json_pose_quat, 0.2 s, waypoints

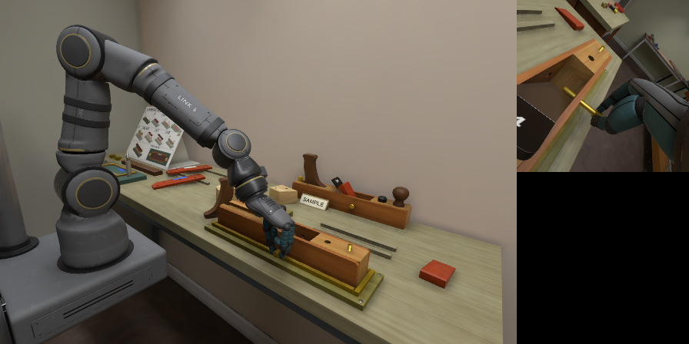R 258 -356 48, 6 0 -100, -3 -100 0, 1, tips 12 30 104, 13 50 105, 5 38 53. Base. Camera -122 -622 335, 74 62 -27, 65 -76 3
{"arm": {"position": [0.258, -0.356, 0.048], "rotation": [0.002, 0.999, -0.016, 0.029], "gripper": 0.001, "thumb": [0.012, 0.030, 0.104], "index": [0.013, 0.050, 0.105], "middle": [0.005, 0.038, 0.053]}, "base": [0.000, 0.000, 0.000]}

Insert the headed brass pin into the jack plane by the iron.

{"arm": {"position": [0.274, -0.355, 0.049], "rotation": [0.003, 0.999, -0.012, 0.033], "gripper": 0.000, "thumb": [0.018, 0.055, 0.092], "index": [0.018, 0.024, 0.092]}, "base": [0.000, 0.000, 0.001]}
